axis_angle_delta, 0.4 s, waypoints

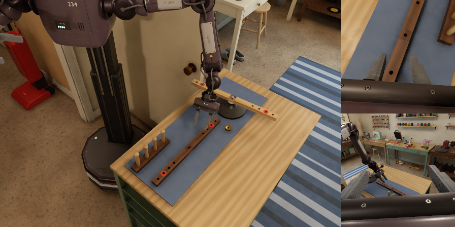R 444 -54 591, -3 100 -7, 100 3 5, 110. L 273 568 109, 56 -18 -81, -30 -95 0, 42. Base. Camera 1090 529 1087, -66 -8 -74, -12 99 0

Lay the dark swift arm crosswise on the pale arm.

right position: 0.0 0.0 0.0; rotation: 0.75 -0.65 0.11 0.1
left position: 4.5 -2.3 -4.6; rotation: -0.02 0.00 -1.00 16.2
base: 0.0 0.0 0.0
